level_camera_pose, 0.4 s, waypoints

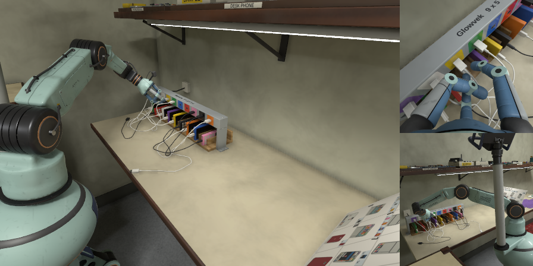R -198 406 1171, 78 63 -3, -41 47 -78, 27, tips 0 29 103, 15 9 146, -15 9 147. Base. Camera 536, 0 46 89, 100 -1 0
R450602543578563497459547422027t500500500i500500500m500500500 B500500500

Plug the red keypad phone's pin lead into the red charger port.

R444593544578562502462550422027t500501500m499500500
